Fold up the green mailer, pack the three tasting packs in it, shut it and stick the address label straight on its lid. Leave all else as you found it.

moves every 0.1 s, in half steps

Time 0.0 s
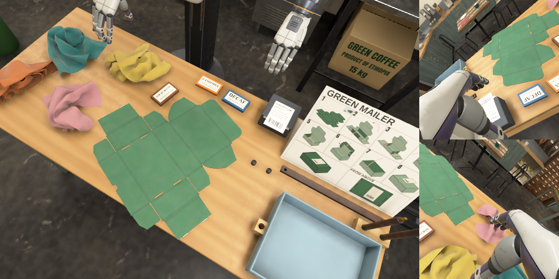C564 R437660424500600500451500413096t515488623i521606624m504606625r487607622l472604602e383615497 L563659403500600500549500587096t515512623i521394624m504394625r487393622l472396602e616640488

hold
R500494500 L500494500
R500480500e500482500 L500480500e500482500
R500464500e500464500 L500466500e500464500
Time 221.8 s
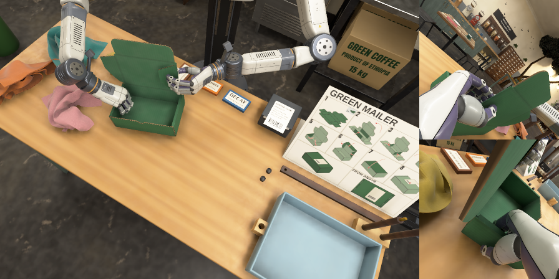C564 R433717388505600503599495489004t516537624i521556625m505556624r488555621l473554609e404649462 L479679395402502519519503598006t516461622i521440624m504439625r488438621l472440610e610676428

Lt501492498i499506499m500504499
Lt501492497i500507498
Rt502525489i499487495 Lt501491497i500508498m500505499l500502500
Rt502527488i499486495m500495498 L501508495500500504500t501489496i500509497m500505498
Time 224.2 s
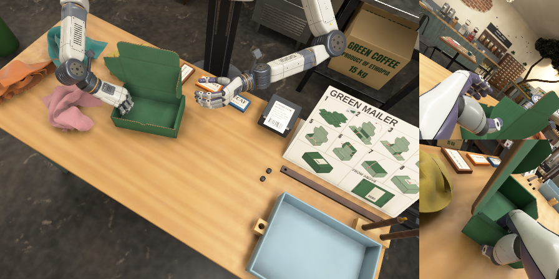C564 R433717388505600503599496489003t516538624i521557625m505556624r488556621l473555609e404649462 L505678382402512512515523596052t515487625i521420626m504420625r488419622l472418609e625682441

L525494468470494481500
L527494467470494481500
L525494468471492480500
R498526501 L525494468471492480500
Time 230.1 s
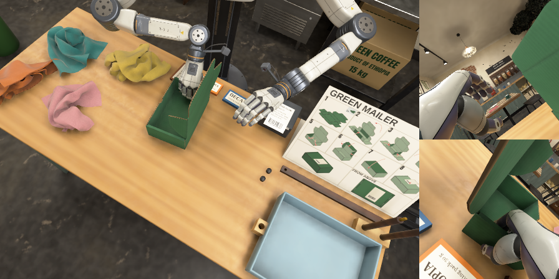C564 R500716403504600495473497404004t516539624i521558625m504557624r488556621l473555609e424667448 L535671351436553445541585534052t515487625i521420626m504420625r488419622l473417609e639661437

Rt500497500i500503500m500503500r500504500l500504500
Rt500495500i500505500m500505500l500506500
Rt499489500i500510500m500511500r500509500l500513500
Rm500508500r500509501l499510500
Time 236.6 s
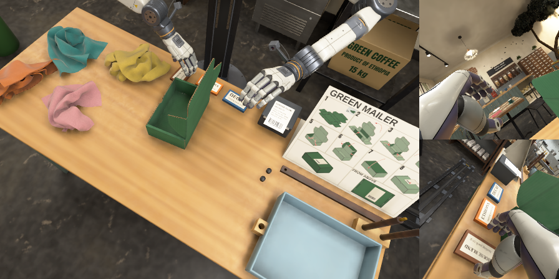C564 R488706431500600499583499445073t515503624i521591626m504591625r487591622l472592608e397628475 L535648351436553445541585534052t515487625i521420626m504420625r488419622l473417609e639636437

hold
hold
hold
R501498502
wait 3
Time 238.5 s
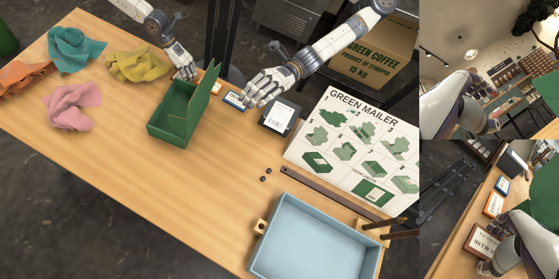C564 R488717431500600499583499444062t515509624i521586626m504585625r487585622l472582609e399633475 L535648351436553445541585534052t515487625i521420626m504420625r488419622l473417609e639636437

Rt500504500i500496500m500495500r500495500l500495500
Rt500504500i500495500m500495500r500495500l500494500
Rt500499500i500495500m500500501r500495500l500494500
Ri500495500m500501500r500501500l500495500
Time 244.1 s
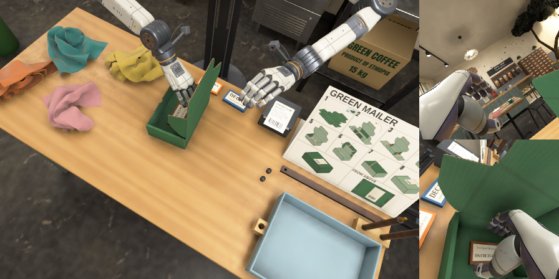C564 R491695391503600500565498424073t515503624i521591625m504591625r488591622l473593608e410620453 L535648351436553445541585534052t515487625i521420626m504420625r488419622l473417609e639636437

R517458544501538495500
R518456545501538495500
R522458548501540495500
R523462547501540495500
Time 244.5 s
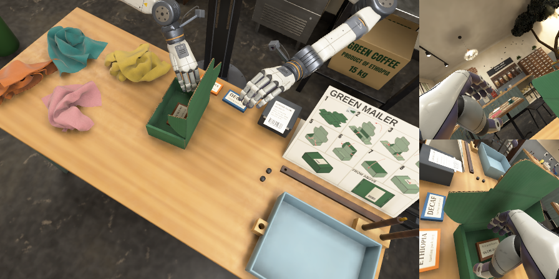C564 R496686401507600499541496409073t515503624i521591625m504591625r488591622l473593608e407623457 L535648351436553445541585534052t515487625i521420626m504420625r488419622l473417609e639636437

R522470545501538495500
R523476542501538495500
R527486540502538492500e523518479
R527496537502538492500e529526475
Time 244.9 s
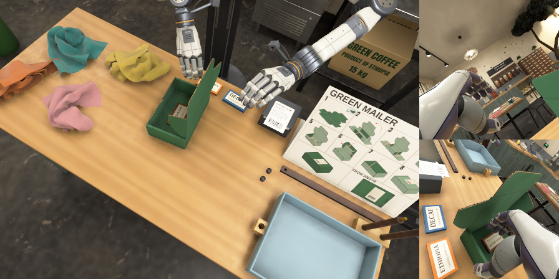C564 R501682409512599496514495401073t515503624i521591625m504591625r488591622l473593608e409627455 L535648351436553445541585534052t515487625i521420626m504420625r488419622l473417609e639636437

R528508535503538493500e537536473
R529520529503538493500e544546473
R528530523502538492500e548550475
R529540520502538492500
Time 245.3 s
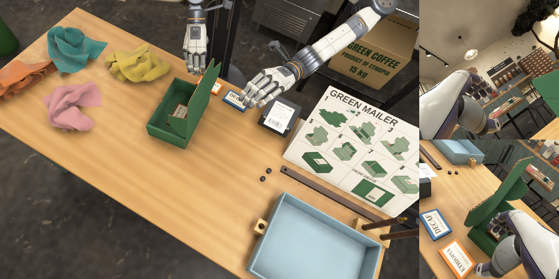C564 R507686415517598494486496401073t515503624i521591625m504591625r488591622l473593608e418636450 L535648351436553445541585534052t515487625i521420626m504420625r488419622l473417609e639636437

R531550516500538493500
R531558512500538493500
R530568507502536492500
R531576505502538492500e556562504
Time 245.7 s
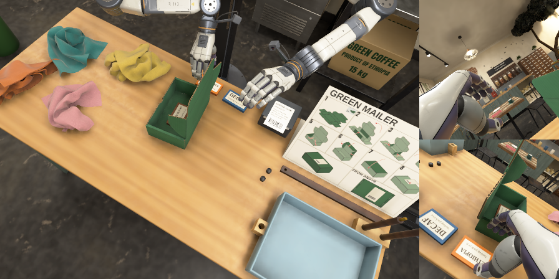C564 R514699417520597490459499409073t515503624i521591625m504591625r488591622l473593608e429650448 L535648351436553445541585534052t515487625i521420626m504420625r488419622l473417609e639637437

R524562502501530495500
R512530500
hold
R498500501
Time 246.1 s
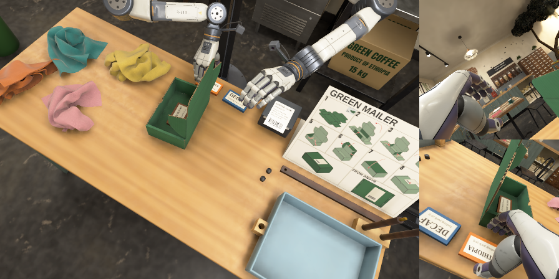C564 R516705417521597488450500413073t515503624i521591625m504591625r488591622l473593608e435656449 L535648351436553445541585534052t515487625i521420626m504420625r488419622l473417609e639636437

R500500500499500498500
hold
hold
hold
R499522498
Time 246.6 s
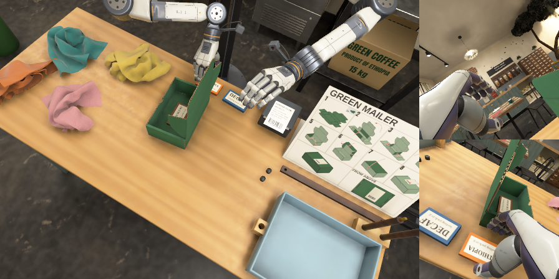C564 R516705417521597488450500413073t515503624i521591625m504591625r488591622l473593608e435656449 L535648351436553445541585534052t515487625i521420626m504420625r488419622l473417609e639636437

R498544497500498500500
R498554497
R499550498e502512508
R498532501
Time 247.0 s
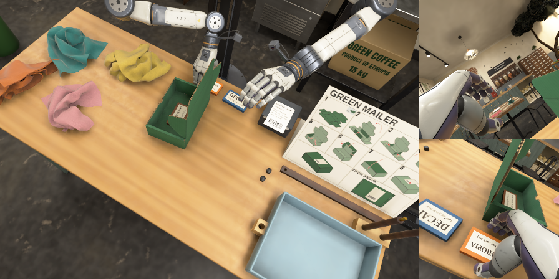C564 R516714416521597488451500413073t515503624i521591625m504591625r488591622l473593608e435659451 L535648351436553445541585534052t515487625i521420626m504420625r488419622l473417609e639636437

R500510500
hold
Rt500505500i500494500m500495500r500495500l500495501
hold
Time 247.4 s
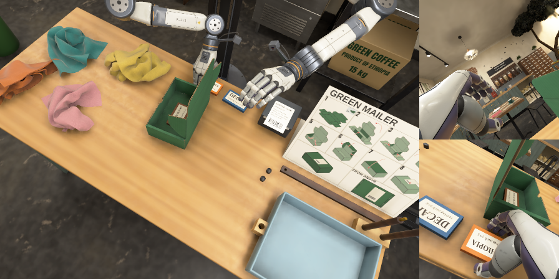C564 R516717417522597488451500413068t515505624i521588625m504588625r488588622l473590609e436660452 L535648351436553445541585534052t515487625i521420626m504420625r488419622l473417609e639637437

Rt500505500i500494500m500495500r500495500l500494501
Rt500505500i500494500m500495500r500495500l500494500
Rt500505500i500494500m500495500r500495500l500494500
Rt500504500i500495500m500495500r500495500l500495500
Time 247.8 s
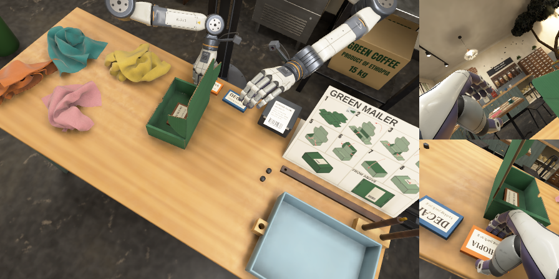C564 R516717417522597488451500413057t515510624i521581625m504582626r488582622l473582609e436660451 L535648351436553445541585534052t515487625i521420626m504420625r488419622l473417609e639637437

Rt500499500i500500501m500495500r500495500l500495500
Ri500501500m500495500r500495500l500495500
Rt500503500i500498500m500500499r500495500l500497500
Rt500511499i500495499m500500499r500499500
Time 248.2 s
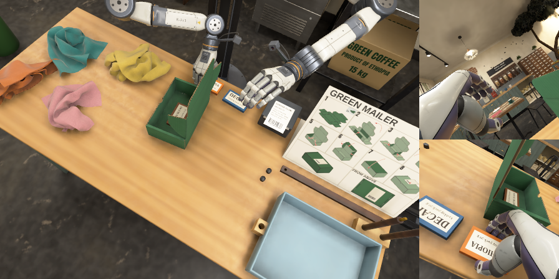C564 R516717417522597488451500413056t515509624i521580625m504580625r488578622l473577609e436660451 L535648351436553445541585534052t515487625i521420626m504420625r488419622l473417609e639637437

Rt500517498i500493499m500499499
Rt500516499i500493500m500497500r500497499
Rt500515499i500491500m500494500l500498500
Ri500490499
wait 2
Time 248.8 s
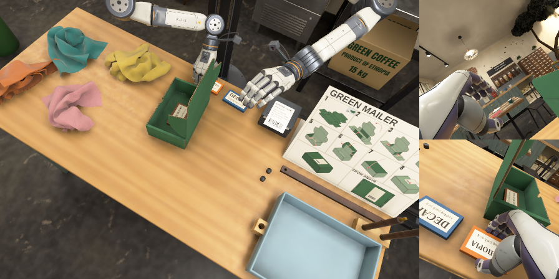C564 R516717416522597488451500413053t516511624i521579625m504579625r487578621l473576609e436660451 L535648351436553445541585534052t515487625i521420626m504420625r488419622l473417609e639637437

R500462500500496500500
R498426501500490500500
R493422500500478500500e467452485
R486442504501468502500e455446492
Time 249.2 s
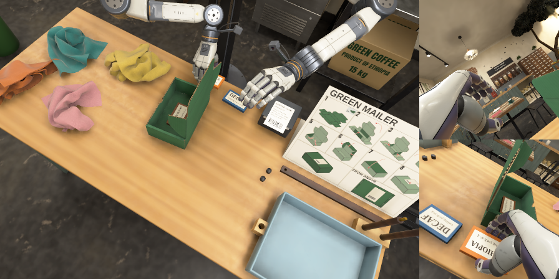C564 R515705417522597489458500409053t516511624i521578625m504578625r487578621l473576609e432654450 L535648351436553445541585534052t515487625i521420626m504420625r488419622l473417609e639636437

R476456510501462502500e440446506
R467466515500462500500e431448521
R459476518500462500500
R456484520500462500500t499516498i500492499m501496499
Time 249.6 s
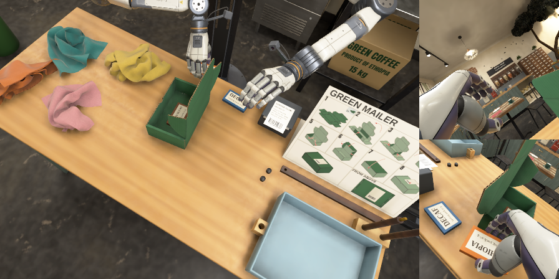C564 R509698420523597496484500401053t516511624i521578625m504578625r487578621l473576609e418643453 L535648351436553445541585534052t515487625i521420626m504420625r488419622l473417609e639636437

R454490521500462500500
R453490519502462499500
R452490517502462499500
R452490513500464500500
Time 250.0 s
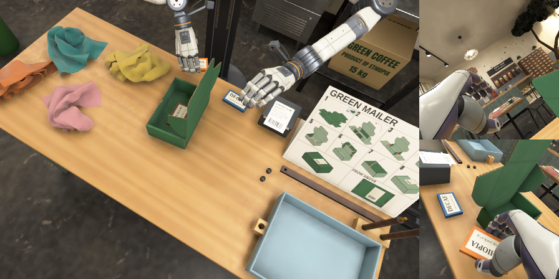C564 R501696424524597502509500400053t516511624i521578625m504578625r487578621l473576609e404633465 L535648351436553445541585534052t515487625i521420626m504420625r488419622l473417609e639636437

R451490504500464500500e455440549
R453490496502462499500
R460490477502462499500
R470492462500462500500
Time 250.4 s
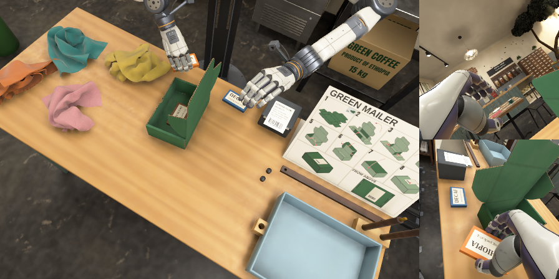C564 R490694424522597510539500408053t516511624i521578625m504578625r487578621l473576609e397621473 L535648351436553445541585534052t515487625i521420626m504420625r488419622l473417609e639636437

R481494453500462500500
R488494449500462500500
R493494446500464500500
R495496445500464500500
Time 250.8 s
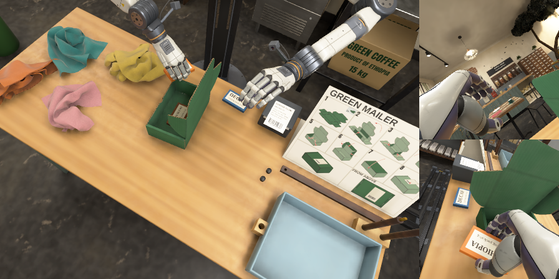C564 R486693415519597515560500420053t516511624i521578625m504578625r487578621l473576609e399611466 L535648351436553445541585534052t515487625i521420626m504420625r488419622l473417609e639636437

R497496445500462500500
R498496447500462500500
R499496449500462500500
R499496449499462498500
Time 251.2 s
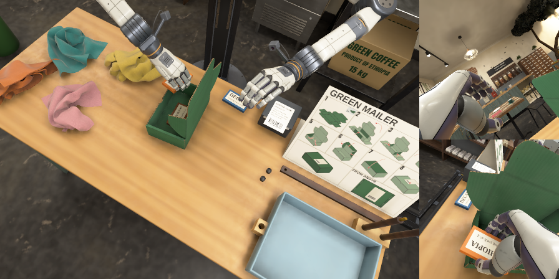C564 R485692402514597520581501441053t516511624i521578625m504578625r487578621l473576609e405613458 L535648351436553445541585534052t515487625i521420626m504420625r488419622l473417609e639636437

R499496444499462498500
R499500440500466500500
R500514427498478501500
R502536422
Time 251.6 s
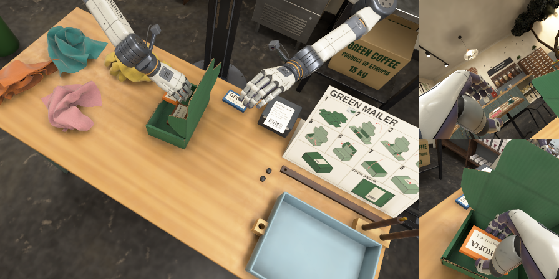C564 R485692389509597522592500461053t516511624i521578625m504578625r487578621l473576609e413620449 L535648351436553445541585534052t515487625i521420626m504420625r488419622l473417609e639636437

R506570440e557544459
R509590469e547550474
R507582489e534546487
R505558497e522536494
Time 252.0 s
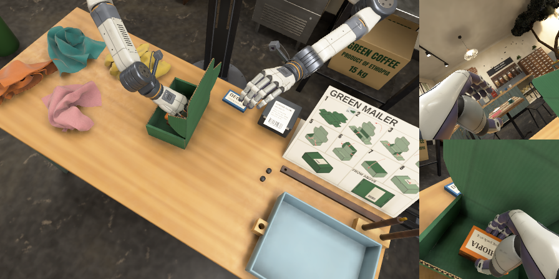C564 R486708381509597522592500462053t516511624i521578625m504578625r487578621l473576609e424630442 L535648351436553445541585534052t515487625i521420626m504420625r488419622l473417609e639636437

R503530498e512518497
hold
hold
R501500502
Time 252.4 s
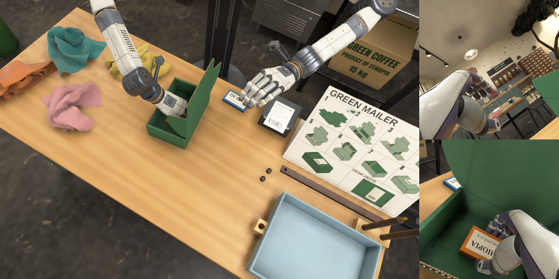C564 R487712380509597522592500462053t516511624i521578625m504578625r487578621l473576609e425632442 L535648351436553445541585534052t515487625i521420626m504420625r488419622l473417609e639636437

R500500500500500500500t500512499i499494499m500497499r501498500
Rt500504500i500498500m500499500r500499500
Rt500499500i500501500m500501500r500501500l500501500
Rt500497500i500503500m500503500r500503500l500503500
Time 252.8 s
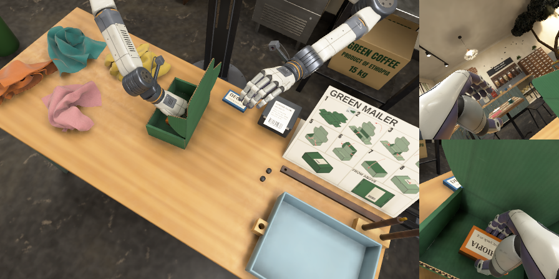C564 R487712380509597522592500462055t516509624i521579625m504579625r487578621l473576609e425632442 L535648351436553445541585534052t515487625i521420626m504420625r488419622l473417609e639636437

Rt500496500i500505500m500505500r500506500l500506500
Rt500494500i500509500m500508500r500509500l500511500
Rt500497500i500506500
Rt499500500l500505500
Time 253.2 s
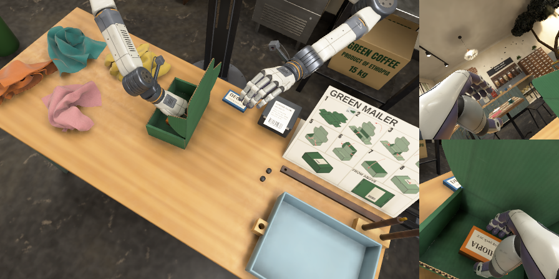C564 R487712380509597522592500462068t516504624i521587625m504587625r487587621l473587609e425632442 L535648351436553445541585534052t515487625i521420626m504420625r488419622l473417609e639636437

hold
hold
R500496500t500501500l500501500
R498470501l500502500
R497444502
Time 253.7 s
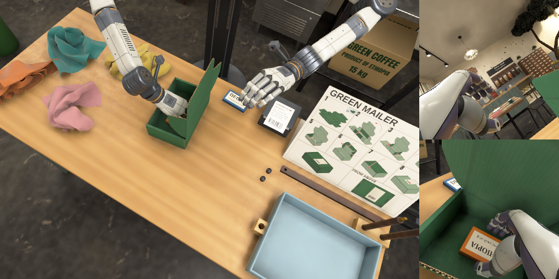C564 R487710380509597522592500462067t515506624i521588625m504588625r487588621l473590609e424631442 L535648351436553445541585534052t515487625i521420626m504420625r488419622l473417609e639636437

R495430503
R496432509500502500500t500497500i500503500m500503500r500503500l499503499e473456509
R497444542502514503500e453442526
R502462581505528509500
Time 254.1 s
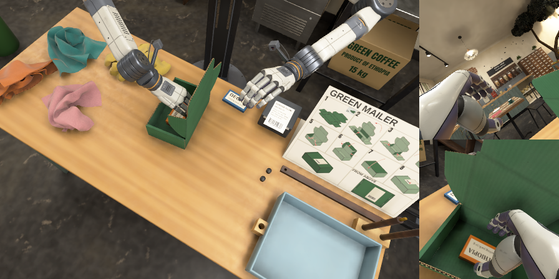C564 R486696384509597521591501458071t515504624i521590625m504590625r487590621l473591609e417621445 L535648351436553445541585534052t515487625i521420626m504420625r488419622l473417609e639636437

R508472603506536510500
R516476600505536509500
R526482594506536506500
R532488588506534506500e484462519
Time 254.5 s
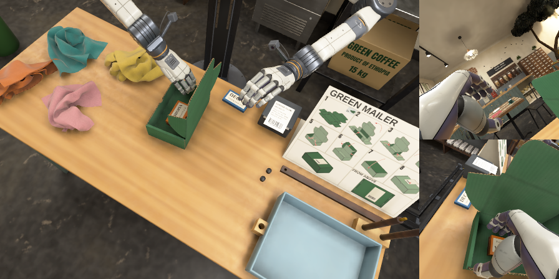C564 R488692402508597522579508439073t515503624i521590625m504591625r487591621l472592608e408608454 L535648352436553445541585534052t515487625i521420626m504420625r488419622l473417609e639636437

R538492582507534508500e484500517
R544496576507536508500e494526509 Le500500500
R552502571504538507500
R561506566501538506500
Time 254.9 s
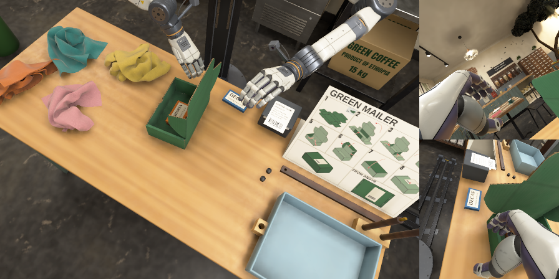C564 R498690421509597524558515420073t515503624i521590625m504591625r487591621l472592608e407610455 L535648351436553445541585534052t515487625i521420626m504420625r488419622l473417609e639636437

R569512556501538506500
R576516545500538504500
R580522536499538503500
R582524528499538503500e595566438
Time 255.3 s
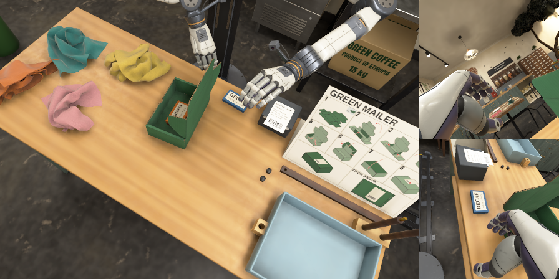C564 R512693430511597521536516408073t515503624i521590625m504591625r487591621l472592608e418623445 L535648351436553445541585534052t515487625i521420626m504420625r488419622l473417609e639636437

R581528514499538503500e606564443
R581530502497538502500e608564454
R576530491496538500500e604560467
R572526480493538500500e599552478
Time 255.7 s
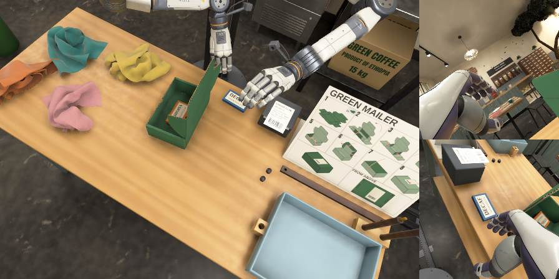C564 R531699432516597515506515401073t515503624i521590625m504591625r487591621l472592608e440636435 L535648351436553445541585534052t515487625i521420626m504420625r488419622l473417609e639637437

R562526467493538500500e591544487
R554524458493538500500
R542520446490536499500
R531516439489536497500
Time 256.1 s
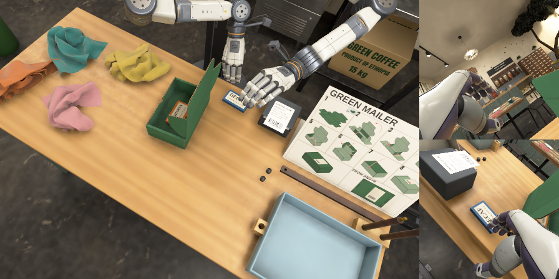C564 R543704422519598505479509403073t515503624i521590625m504591625r487591621l472592608e457645433 L535648351436553445541585534052t515487625i521420626m504420625r488419622l473417609e639636437

R520510432489536497500e542514500
R509506427489536497500e536506497
R497500422489536497500e527502498
R486498419489536497500e518502499
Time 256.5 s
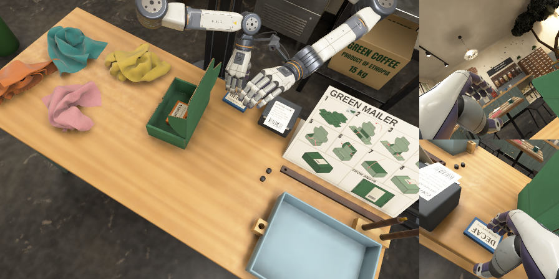C564 R545706407521598492454503411073t515503624i521590625m504591625r487591621l472592608e464647433 L535648351436553445541585534052t515487625i521420626m504420625r488419622l473417609e639636437

R485496441492526498500
R492498475495512499500
hold
hold
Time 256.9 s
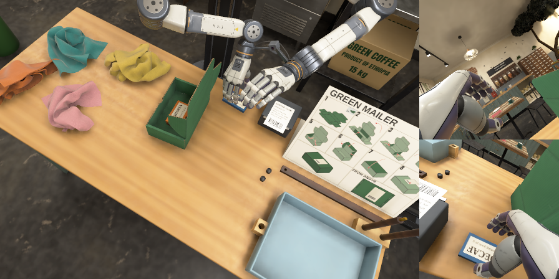C564 R543705399520597486444500417073t515503624i521590625m504591625r487591621l472592608e465647432 L535648351436553445541585534052t515487625i521420626m504420625r488419622l473417609e639636437

R499522498500498500500
R500544496500496500500
R499554498
R500548500e507516508
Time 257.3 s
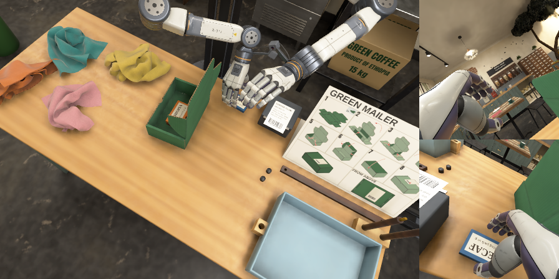C564 R543711398520597486445500417073t515503624i521590625m504591625r487591621l472592608e466650434 L535648351436553445541585534052t515487625i521420626m504420625r488419622l473417609e639636437

R501532502
hold
hold
Rt500505500i500495500m500495500r500495500l500495501
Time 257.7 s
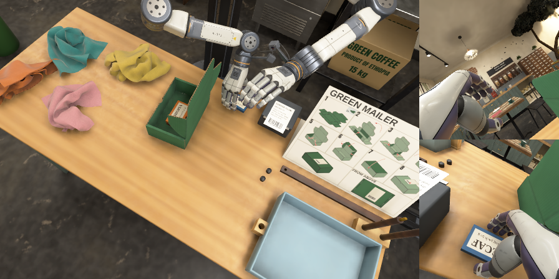C564 R543717399521597486445500416073t515503624i521590625m504591625r487591621l472592608e466651435 L535648351436553445541585534052t515487625i521420626m504420625r488419622l473417609e639637437

Rl500495501
Rt500505500i500495500m500495500r500495500l500496500
Rt500504500i500495500m500495500r500495500
Rt500504500i500495500m500495500r500495500
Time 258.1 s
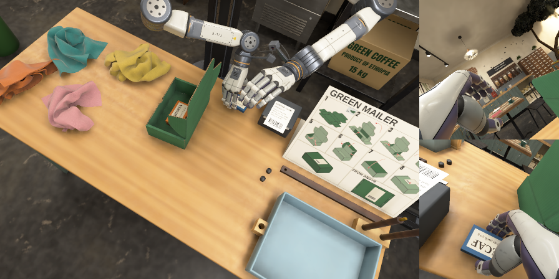C564 R543717399521597486445500416061t515509624i521584625m504585625r487585621l473583611e466651435 L535648351436553445541585534052t515487625i521420626m504420625r488419622l473417609e639637437

Rt500504500i500495500m500495500r500495500l499503498
Rt500504500i500495500m500495500r500495500l499503498
Rt500499500i500499500m500498500r500495500l499503498
Rt500506500i500498500l499495498
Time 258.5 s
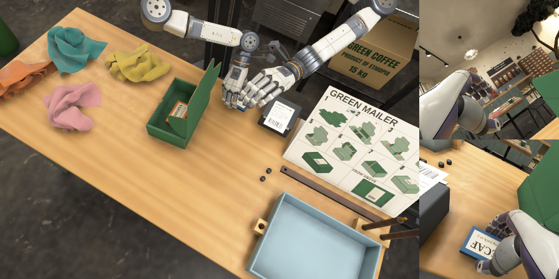C564 R543716399521597486445500416056t515509624i521580626m504580626r487579622l474582611e466651435 L535648351436553445541585534052t515487625i521420626m504420625r488419622l473417609e639637437

Rt500512499i500496499r500499500
Rt500518498i500493499m500497499r500499500
Rt500516498
Rt500516498i500491499m500494499l500498500
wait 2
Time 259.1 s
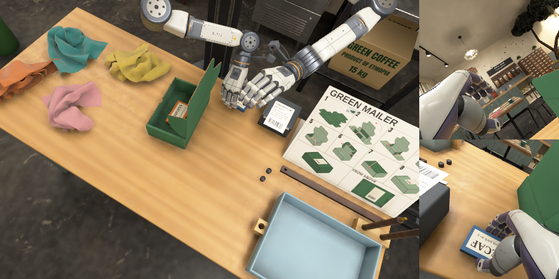C564 R543717399520597486445500416053t516512624i521580625m504580625r487580622l473577609e466651435 L535648351436553445541585534052t515487625i521420626m504420625r488419622l473417609e639637437

R500466500t499515498m500495499
R500430500500498500500
R502406508497486499500e476454480
R502402520496472498500e463444478
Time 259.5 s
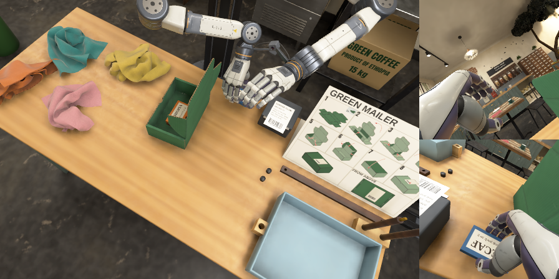C564 R543707399521597486446500416053t515512624i521580625m504580625r487580622l473576609e464646432 L535648351436553445541585534052t515487625i521420626m504420625r488419622l473417609e639636437

R500396523495464496500e454440481
R497396525495462496500e451442485
R491396524495464496500e447440490
R484396524496464498500e443438495
